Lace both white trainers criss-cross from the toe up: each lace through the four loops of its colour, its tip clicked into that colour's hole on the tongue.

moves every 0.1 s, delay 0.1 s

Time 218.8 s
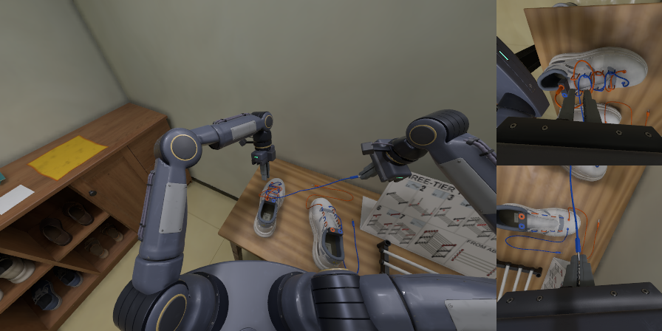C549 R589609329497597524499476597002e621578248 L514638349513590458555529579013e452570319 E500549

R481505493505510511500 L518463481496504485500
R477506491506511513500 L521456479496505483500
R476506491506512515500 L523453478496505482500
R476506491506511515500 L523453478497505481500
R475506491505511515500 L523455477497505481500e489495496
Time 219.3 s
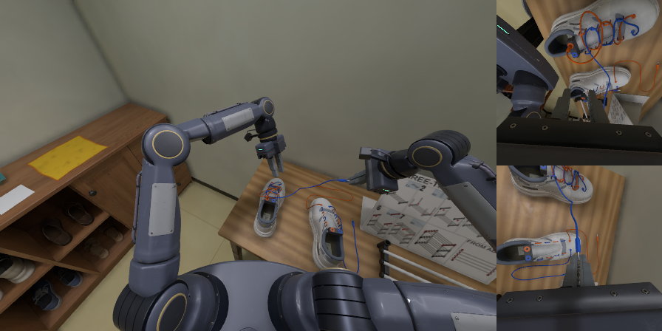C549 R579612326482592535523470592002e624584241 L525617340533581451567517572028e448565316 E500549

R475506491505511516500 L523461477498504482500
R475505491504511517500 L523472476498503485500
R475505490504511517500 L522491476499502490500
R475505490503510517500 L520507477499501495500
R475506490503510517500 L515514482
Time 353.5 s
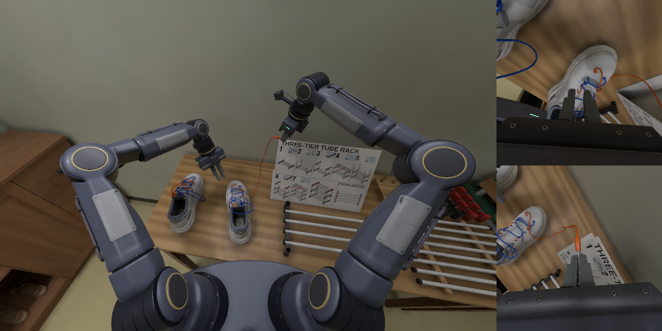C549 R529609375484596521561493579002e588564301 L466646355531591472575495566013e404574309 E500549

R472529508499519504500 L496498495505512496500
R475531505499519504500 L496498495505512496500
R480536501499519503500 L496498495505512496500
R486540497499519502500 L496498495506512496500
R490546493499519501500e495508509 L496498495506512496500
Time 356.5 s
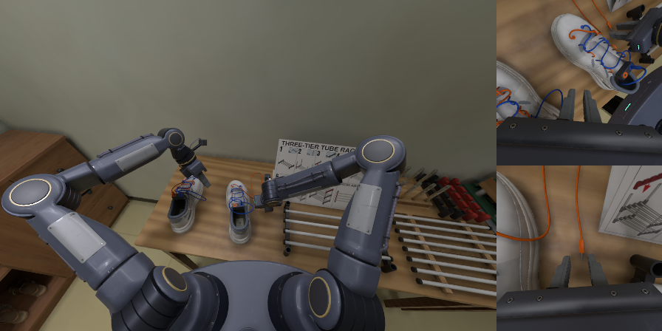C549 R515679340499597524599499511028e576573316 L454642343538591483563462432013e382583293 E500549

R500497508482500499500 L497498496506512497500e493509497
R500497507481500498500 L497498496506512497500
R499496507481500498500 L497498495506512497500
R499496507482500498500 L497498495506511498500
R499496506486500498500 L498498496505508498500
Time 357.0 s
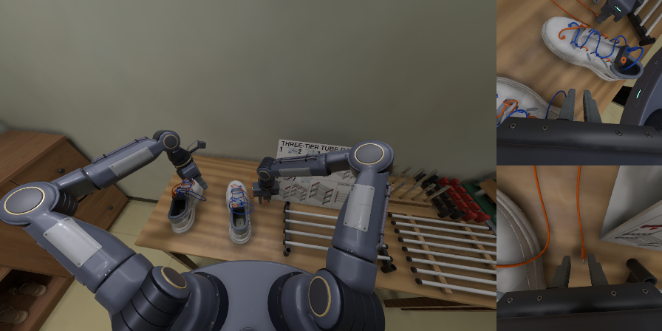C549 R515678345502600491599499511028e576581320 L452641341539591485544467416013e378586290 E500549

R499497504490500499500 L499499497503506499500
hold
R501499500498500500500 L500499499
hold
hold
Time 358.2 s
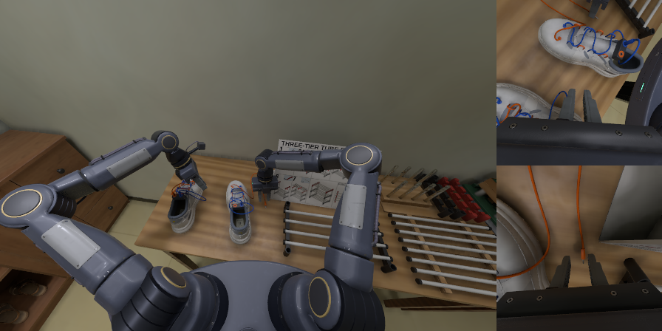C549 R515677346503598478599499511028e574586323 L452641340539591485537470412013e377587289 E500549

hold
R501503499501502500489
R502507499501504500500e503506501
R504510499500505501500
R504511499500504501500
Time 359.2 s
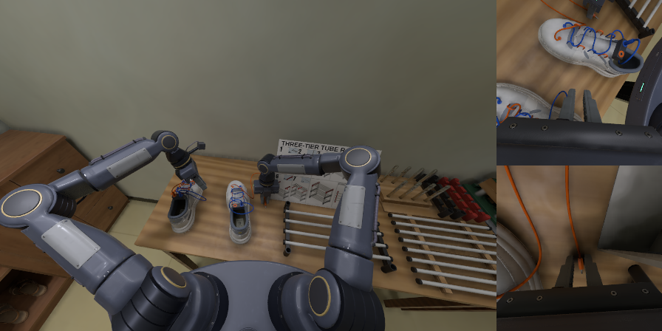C549 R517684347501598480600500504017e575589323 L452641340539591485537470412013e377587289 E500549

hold
R500499499500500500483
hold
hold
R501500499
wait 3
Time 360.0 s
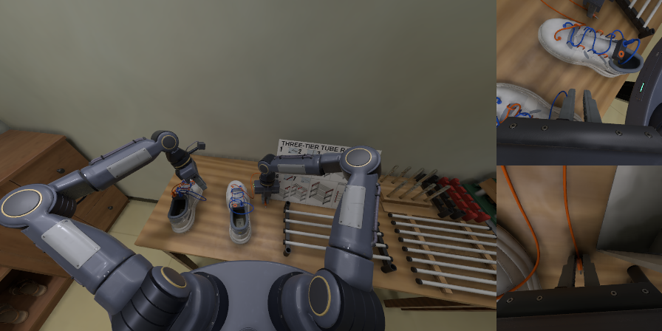C549 R517684347501598479600500504008e576589323 L452641340539591485537470412013e377587289 E500549

hold
R500498499
R497494498499503500500
R495489497498506500500
R496481497498510500500
R498474497497514500500e504489494
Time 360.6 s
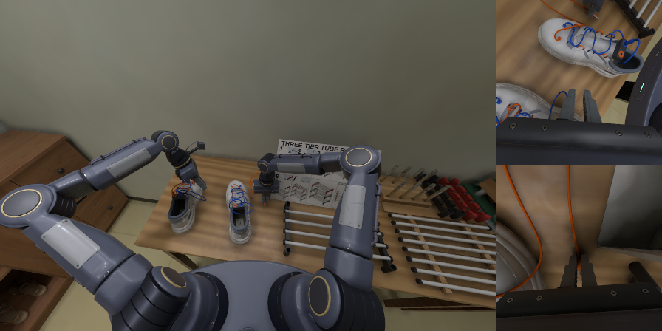C549 R516682346500598478600500500007e575588323 L452641340539591485537470412013e377587289 E500549

R498473498498517500500e505488493
R497476499500519499500e502486493
R495481500501519498500e499486494
R494483502502519498500
R493485502503518498500
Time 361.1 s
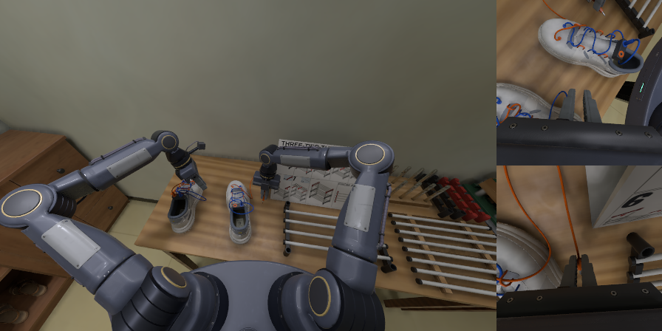C549 R514670346495597477595498470007e577580319 L452641340539591485537470412013e377587289 E500549

R493484502504519499500
R493484502503519499500
R493485502502519499500
R492485502502518499500
R492486502502518498500e494490496
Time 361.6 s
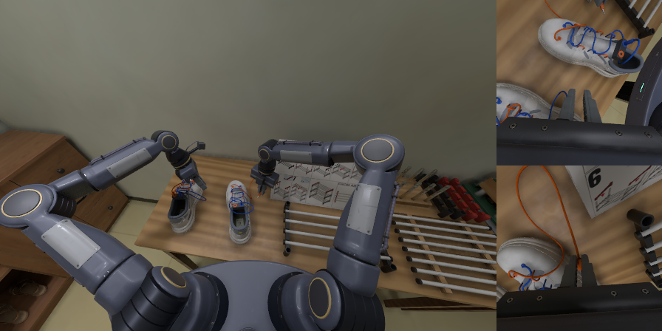C549 R510662347491598485580498440007e574572316 L452641340539591485537470412013e377587289 E500549

R489487502500516495500
R485489503498515493500
R481492504496513490500
R480494504495512487500 L500500499
R478494504494511485500 L501504499
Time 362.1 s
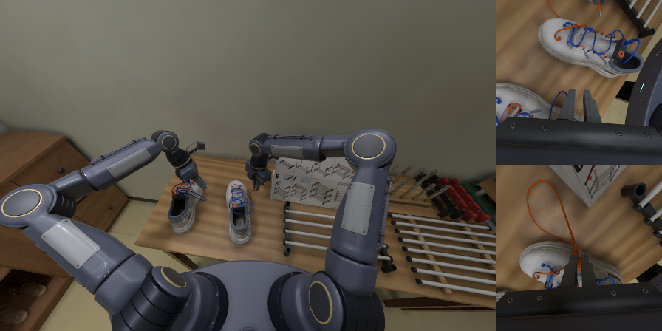C549 R503656349497599485559490420007e565569317 L452641340539591485537470412013e377587289 E500549

R478494502495511486500 L503510499
R479497500497509488500 L505518500
R479501499498507490500 L507525500e499516508
R482507497498504493500 L507529500
R485511495499502497500 L507528500
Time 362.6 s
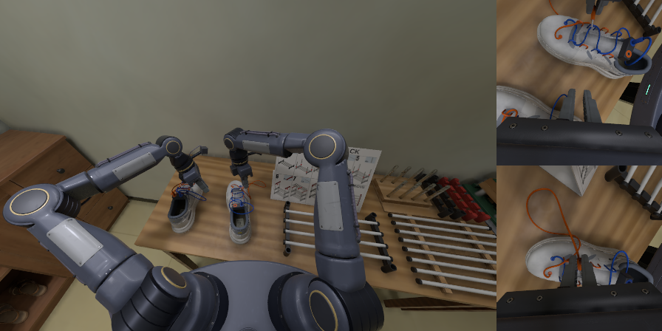C549 R492655351516596476540472413007e543573322 L453648340539591485537470412013e377591291 E500549

R491510495 L506522499
R495506496 L504515499
Re500505503 L502506499
R500500498 L501501499
hold
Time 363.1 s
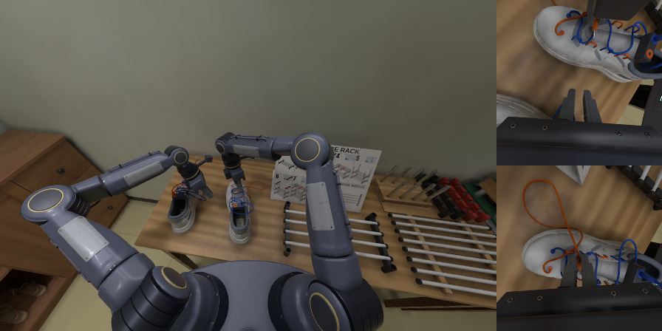C549 R487659349519595475538470412007e538576323 L455658341539591485537470412013e378596294 E500549

hold
R499500499500501501500 L506501499501500498500
R498501498499502502500 L512503500502499495500
R497502497498502504500 L518504500503498493500e498514502
R496502497497502506500 L521504501503498493500e498516503
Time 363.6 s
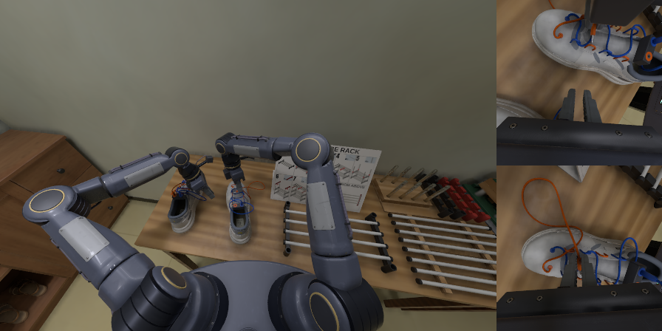C549 R486659349517595474537470412007e539577324 L458659341542590487537470412013e377597294 E500549

R496503496497503509500 L524505501504498492500
R495503495496504510500 L525505501504497492500
R495502495496503509500 L523505501503497493500
R494501496497502507500 L520504501503498493500
R496501496498502506500 L516503500502498494500
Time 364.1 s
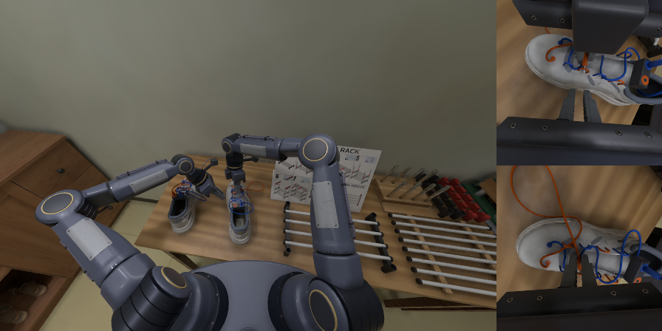C549 R483661347502595468537469412007e544579325 L469662342554584494537470412013e377604296 E500549

R497501497498502505500 L511501500502498496500
R499500498 L508500500
L505500500501500499500
L503500499
hold
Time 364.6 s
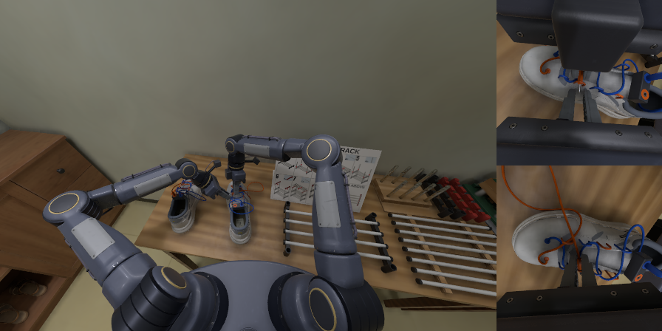C549 R482661346495594465536469412007e547580326 L474663342560580498537470412013e377607297 E500549

hold
L500499499500500500487
hold
hold
hold
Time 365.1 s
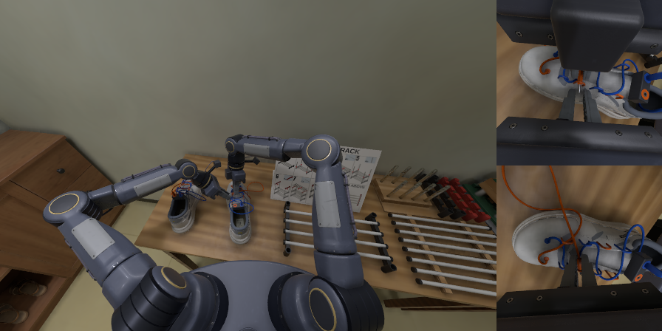C549 R482661346495594465536469412007e547580326 L474663342560580498536470412011e377607297 E500549

hold
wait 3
R500499499501500500510
R500499499501500500506
hold
hold
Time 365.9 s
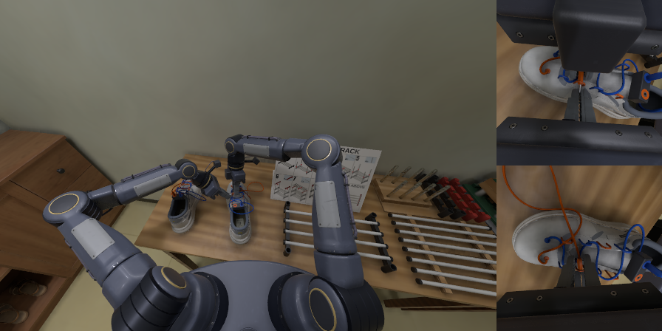C549 R482661346495594466537470412017e546580325 L474663342560580498536470412002e377607297 E500549

R504497501499501502500 L499499499500500501500
R510492505498502504500 L496499498499501502500
R515491507497502507500 L494499496498501505500
R517495507497502508500 L492498496497502507500e504492504
R516499504497502508500 L491496496496503509500e507489507
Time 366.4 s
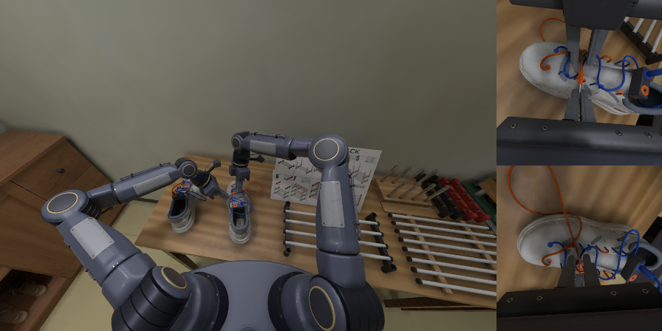C549 R486659348488592463537470412013e551580325 L472663341556582495537470412002e377605297 E500549

R511501502498502506500 L490494496495504511500e511484510
R507501501498502504500 L489492496495505514500e514479512
L488491496495505514500
R501500499500500500500 L484488495494505514500
L478484494495504512500
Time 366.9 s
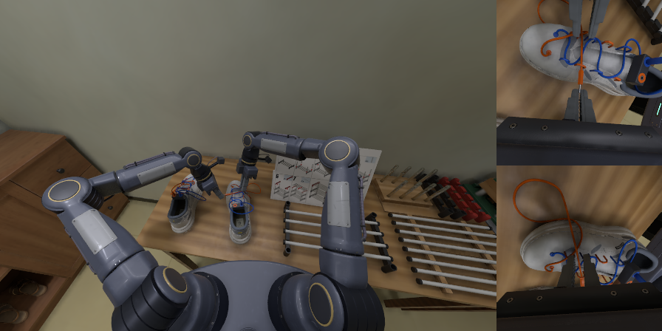C549 R489659350480590461537469412013e559582325 L466660340537592484536470412002e382596301 E500549

L477481495498505511500
L479482498504507508500
L482480501508510507500
L481478502510511507500e498484488
L479476503510512508500
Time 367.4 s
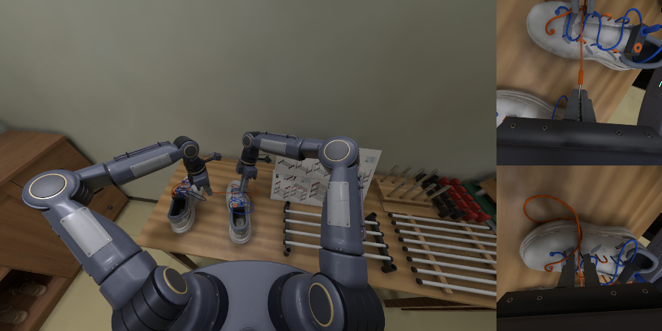C549 R489659350481590461537470412013e558582325 L455650339519597485529479407002e385585298 E500549

L479476503510513508500
L476474502509512508500
L471471500508509506500
L465469498507506504500e489485468
L461467496507504502500e487488464
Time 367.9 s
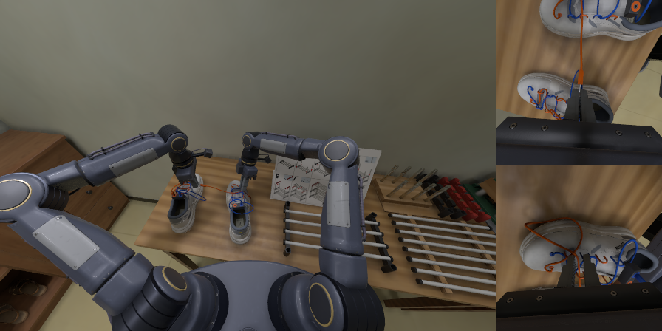C549 R489659350481590461537470412013e558582325 L441637340505600498512498401002e383575288 E500549

L459467495506503501500e488490463
L458466495505503501500e491491463
L458466495505503501500e493493465
L459467495505503501500e494496469
L459467495505503501500
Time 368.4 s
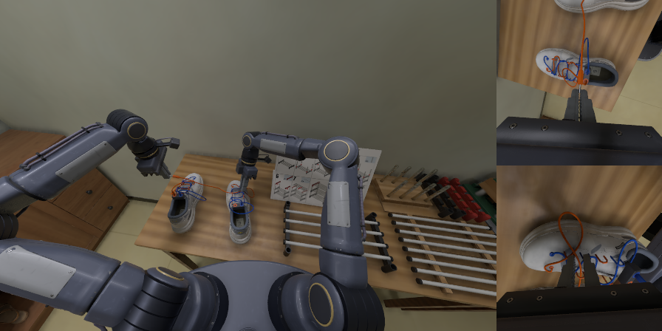C549 R489659350481590461537470412013e558582325 L420619338504600509506508401002e377570269 E500549

L459466495505503501500
L459466495506503501500
L459466495506503501500
L460467495505503501500e501496483
L461468496504503501500e505490486
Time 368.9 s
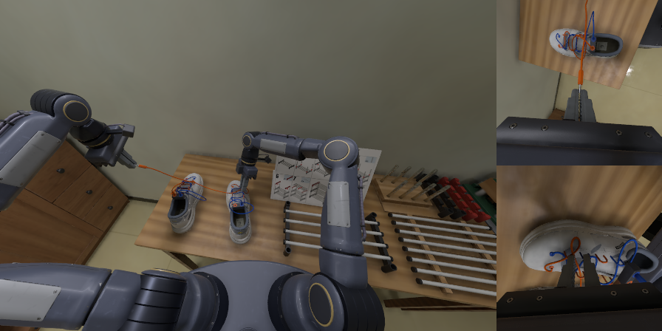C549 R489659350481590461537470412013e559582325 L398602336504598518500518402002e375569255 E500549

L468473496503502501500
L477480496e505492495
R503494502 L487488498501500501500e505493497
R505483506 L494494499
R507471511
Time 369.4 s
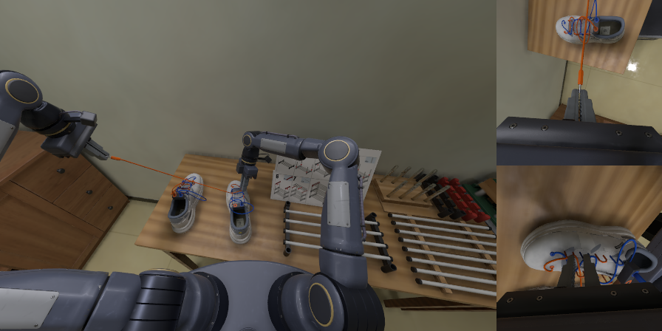C549 R490658351481590461537469412013e559582325 L385592335503598522497522402002e378565250 E500549

R508462515e499494497
R507467513
R505482506
R502495500
hold
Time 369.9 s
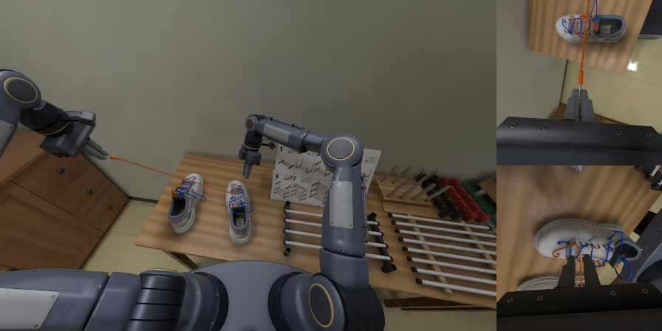C549 R493645356481590461537470412013e558579324 L385592335503598522498522402002e378565250 E500549

hold
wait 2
R502499499501498501500 L508501501500497499500
R503499498501496502500 L516503504500494498500
R504499497502493504500 L529507509500490496500
R505499496503490506500 L539511513500486494500
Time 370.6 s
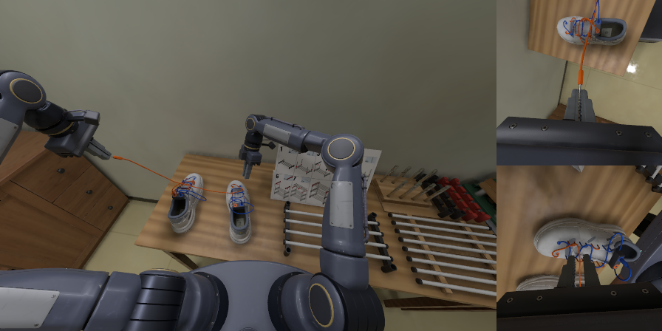C549 R493645356481590461539471413013e559578324 L387593336504598522502522402002e379564251 E500549

R506498496504487507500 L545513516499483493500
R506497496504486507500 L547513516499482493500
R506498496504487506500 L547513516499482493500
R506498496505487506500 L547514516499482492500e508496523
R506498496505487507500 L545515517499482492500e507498525
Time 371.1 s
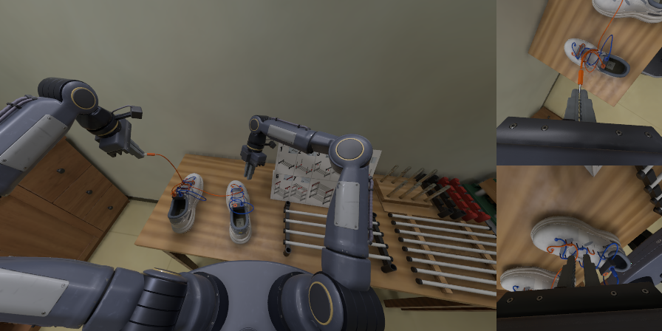C549 R495644355479590462560481422013e563578323 L409600345508597522532518407002e383559258 E500549

R506498496504487507500 L541516516499482493500e507499524
R506498495504486506500 L536520515499481494500
R506498495504486506500 L531523514499481495500
R505497496505487506500 L527525514499481495500
R505497496505487507500 L526525514500481495500
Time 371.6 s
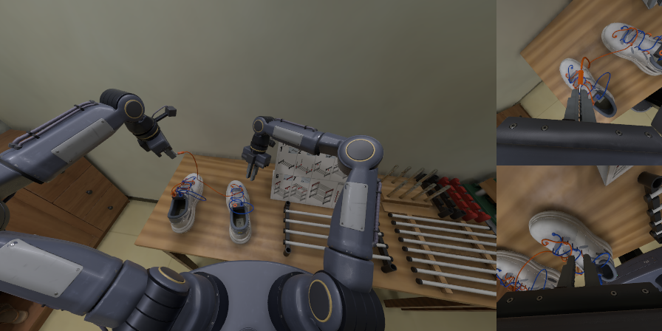C549 R498643353477591464578495438013e568578321 L429610353512597523562511422002e387558270 E500549

R506498496505487506500 L525526514500481495500
R506498496504487506500e510505499 L524525513499481495500
R506498496504487506500e510506500 L523526513499481495500e505509526
R506498496504486506500e510505499 L522528512500481496500e506509525
R505498496505486506500 L519532507500481497500e507507521
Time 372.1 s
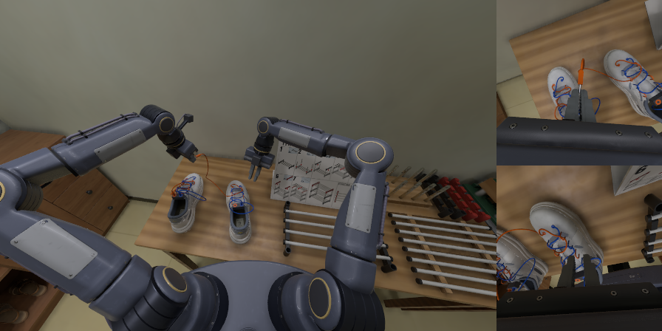C549 R500643351475591466590509458013e574579320 L441624361512596525585503448002e390561281 E500549

R505498495505487506500 L515534501500481498500e508505517
R506498495505487506500 L510537496500481499500
R506498495505487506500 L508539493500481500500
R505498496505487505500 L507541491500481500500
R505498496505486505500 L507541489501481500500e508506517
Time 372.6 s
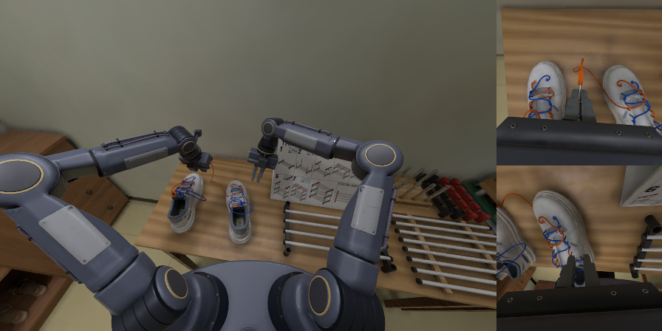C549 R503642349473591468596522482013e579580318 L448643362506596528598500479002e394563290 E500549

R505498496505486506500 L507539484501484500500
R506498496505487506500 L507537479502489500500
R506498495505487506500 L507535474503492500500
R505498496505487505500 L506533471503494500500
R505498496506486505500e508506498 L506532469503496500500e502511512
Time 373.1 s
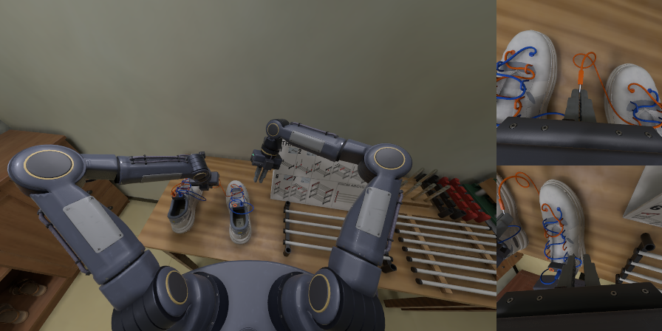C549 R506641348472591470594532508013e583581316 L452663353498595531600501504002e399565297 E500549

R505498496506486505500e509507498 L506532470503496500500
R505498496505486506500 L505529473
R505498496505487505500 L504523479502498500500
R505498495505487505500 L502518484501498500500
R505497495506487505500 L502513489
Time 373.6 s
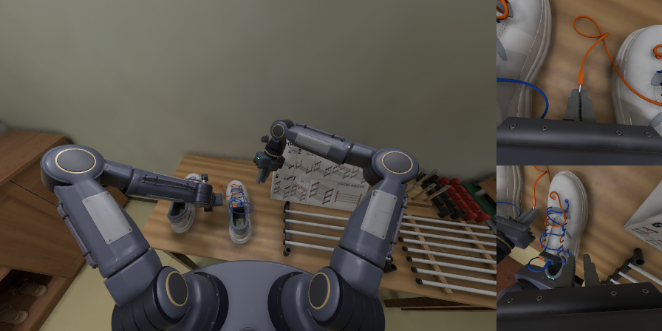C549 R508641346470591471586539534013e588583315 L454679340496594535600500510002e400572304 E500549

R506498496506487505500 L501508493
R506498496506487505500 L500505496500500500526
R505498496505487505500
R504498496505486505500e507508499
R505498496506486505500e508508498 L500495499
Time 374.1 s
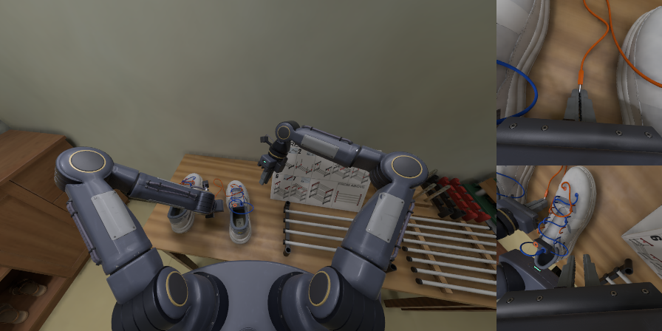C549 R511640344468591474571541557013e592585313 L455683337496594535599500511002e400576307 E500549

R505498496506487505500e508507497 L500492500498500500500
R506498495506487504500e508505496 L500491502493500499500
R505498495506487504500e507506497 L499492505489500499500
R505498496506486505500 L499494508485500499500
R505498496506487505500 L499496508483500498500
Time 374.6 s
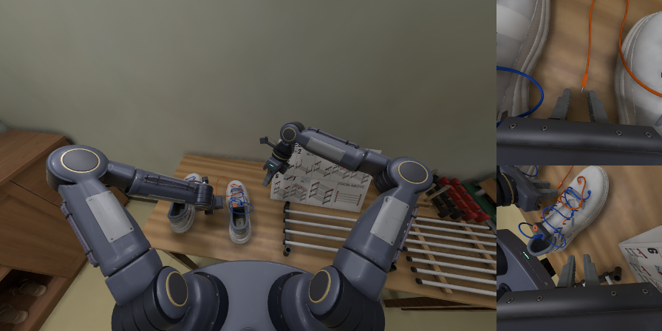C549 R514639343467591475551539576013e596588311 L455680338497596527599500511028e400572305 E500549

R505498496506487504500 L500497508482500498500
R505498496506487504500 L499497507482500498500
R505498496506487504500 L499496507482500498500
R504498496506488504500 L499496508482500498500
R503498497504491503500 L500497506485500498500
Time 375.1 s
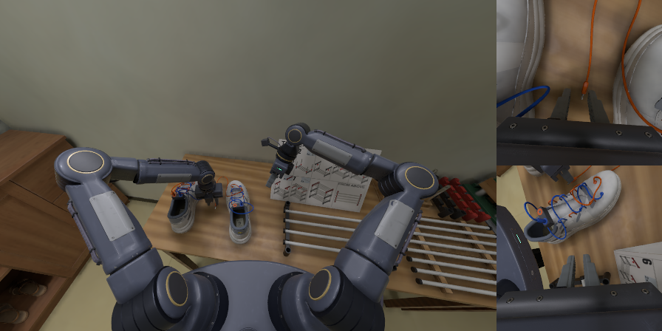C549 R516638341465591477528533590013e600590309 L454678342500600496599500511028e399577308 E500549

R502499498502494502500 L500497504489500499500
R501499498501497501500 L500498501494500500500
hold
hold
hold
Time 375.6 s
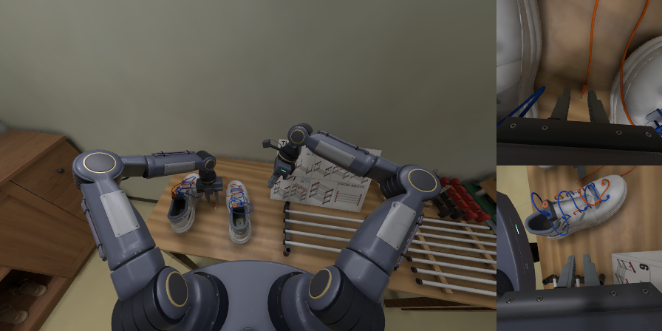C549 R517638340464591477518530594013e601591308 L454677344502598478599501511028e401583312 E500549

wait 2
L502501500501504499489
L504504500501507499500
L506508500501509499500e504511508
Re500504502 L506511500500509500500e504513509
L504512500500506500500
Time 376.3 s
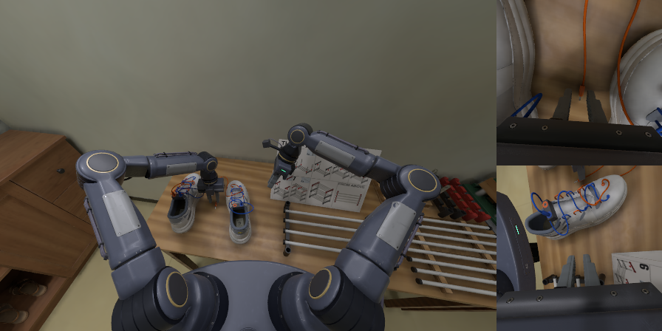C549 R517638340465591477518530593013e601591308 L455679345501598479600500503017e401584313 E500549

L502510499500503500500
L500507499
L500504499
hold
L500500499501500500483
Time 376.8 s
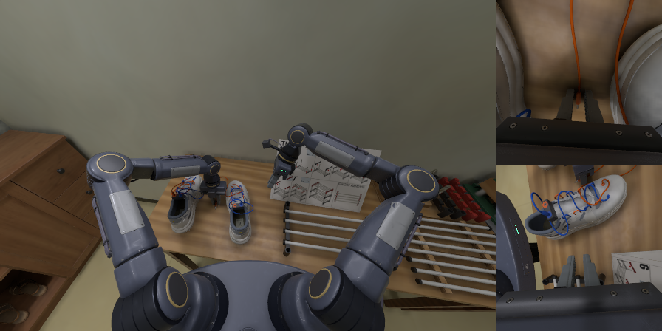C549 R517638340464591477518530593013e601592308 L457684345500598479600499497017e402588316 E500549

hold
hold
hold
hold
hold
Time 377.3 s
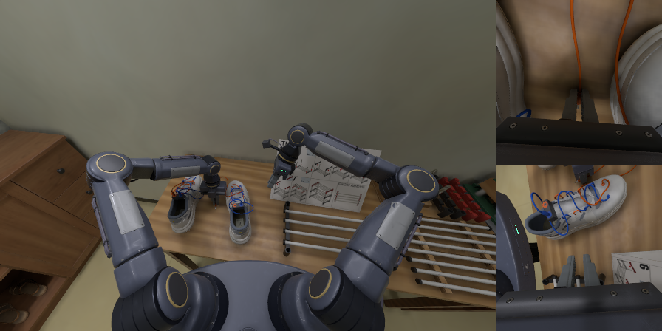C549 R517638340465591477518530593013e601592308 L457684345500598480600500497007e402588315 E500549

L500500499500499500500
L500498499499497500500
L500494498499494499500
L500489498499489499500
L500485498498485500500
L502482497497482500500
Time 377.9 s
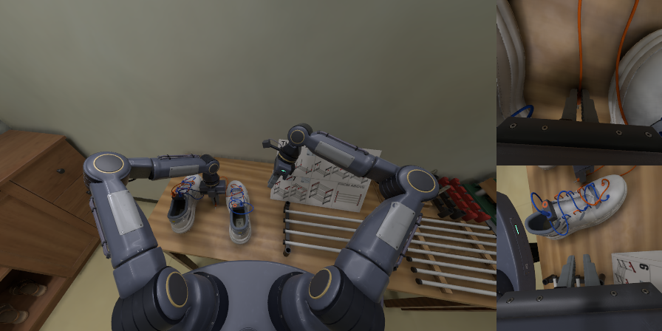C549 R517638340464591477518530593013e601592308 L457682345502598479600499505007e402586314 E500549

L502481497497480500500e495491492
L501481496498480500500e494490491
L501481495500481501500e496486490
L502481493501481502500
L503482492502481502500
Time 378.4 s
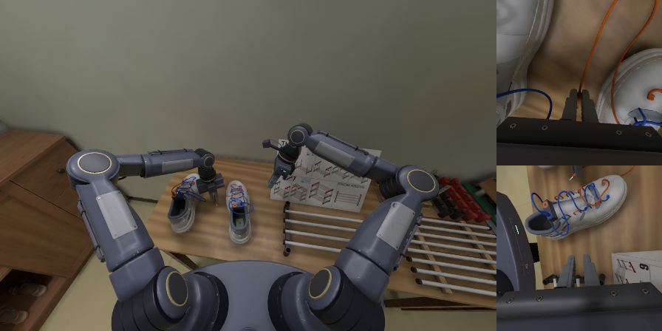C549 R517638340465591477518530593013e601592308 L457673343509597477592500539007e400580310 E500549

L503481492502481502500
L503481492502481502500
L503481492502480502500
L503481492503480502500
L503481492502481502500e502482484
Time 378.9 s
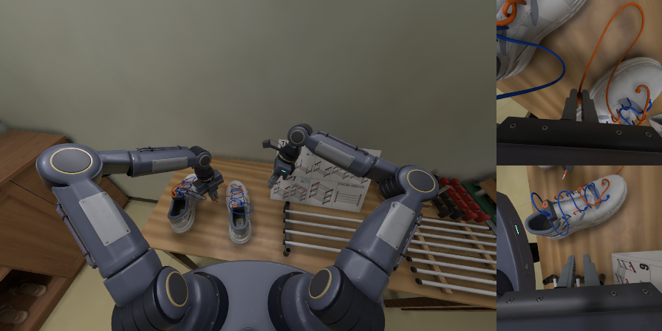C549 R517638340465591477518530593013e601592308 L459663340512598485573501568007e400568302 E500549

L504481493501481502500
L507485495499483503500
L512487499497484506500
L516490503494486509500
R500500499 L520492506493488512500
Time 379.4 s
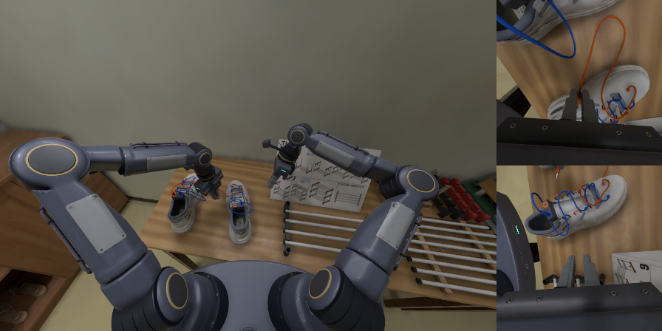C549 R517638341465591477518530593013e601592309 L462655337510599489547505588007e405560298 E500549

R499504499 L522493508492488513500
R498510498 L523494508492488513500
R496519498 L523497506493490512500e534513527
R494525499 L522501504495493510500e530514523
R493528499 L520507501497496506500
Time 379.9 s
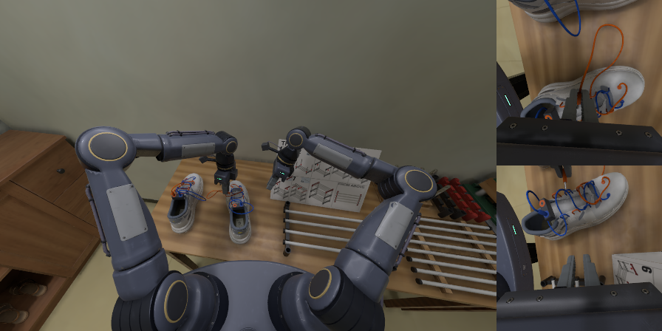C549 R516642340465591477518530593013e601594309 L473652341492597475524526593007e422563311 E500549

R492528498 L517510499499498503500
R494522498501500500500 L511509497
R496514498e498511504 L506506497
R498506499 L502503498
hold
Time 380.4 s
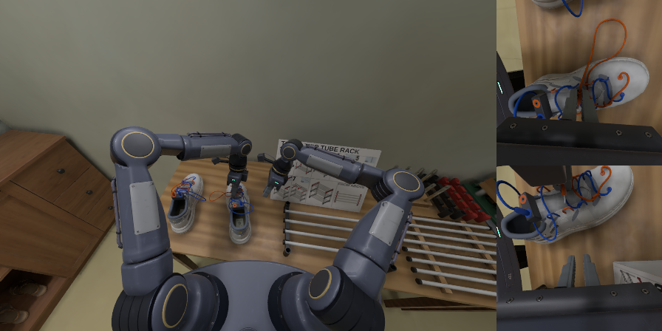C549 R513655340465591478518530594013e600600311 L481656341487595472519530594007e430567316 E500549

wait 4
R499499499 L499499499
hold
hold
L499500499
hold
R499499499 L499500499500499500500
R495500499500500502500 L501500499500498499500
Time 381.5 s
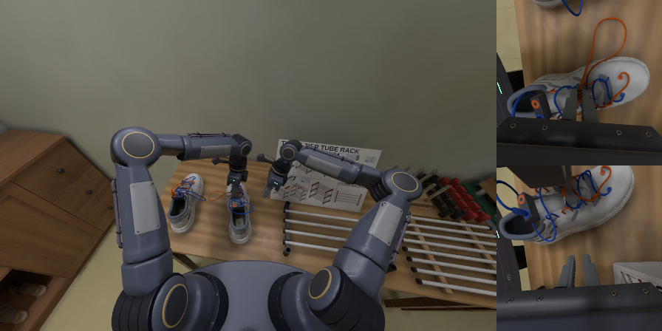C549 R513655340464591478518530594013e600601312 L481656341487595472519530594007e430567316 E500549

R489502498501500504500 L503500499499497498500
R483504497501501506500 L505501498499497496500
R479505497502502508500 L505502498499498494500
R476505497502503509500 L505503497499498491500
R476505496502503509500 L505503497498497489500
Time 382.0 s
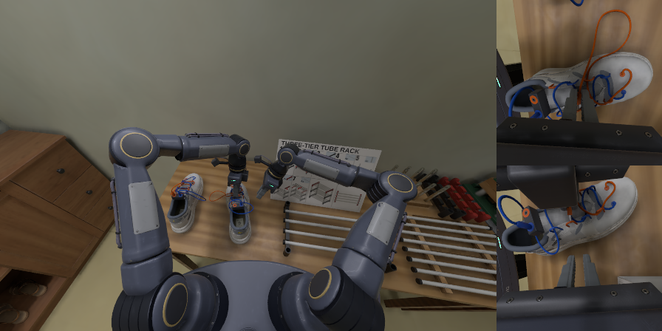C549 R506657339455587480517530594013e600604313 L483657341495595470517530594007e428568316 E500549

R477505496502502508500e498517504 L506503497498497490500
R480504497501502507500 L507502497499497492500
R485503498501502506500 L506501497499498494500
R490502498501502504500 L504500497499498495500
R493501498501501503500
